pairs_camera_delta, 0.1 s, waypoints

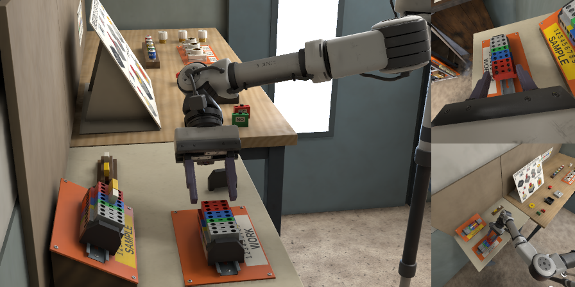R -4 85 1056, 12 87 -47, -99 5 -15, 55. Base. Camera 539, 1 -93 -38

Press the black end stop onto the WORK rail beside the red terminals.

position x=-2 y=-36 z=+42 rotation rx=-0.1 ry=+0.4 rz=-0.1 grip=+19 | base forward=+0 left=+0 turn_left=+0.0
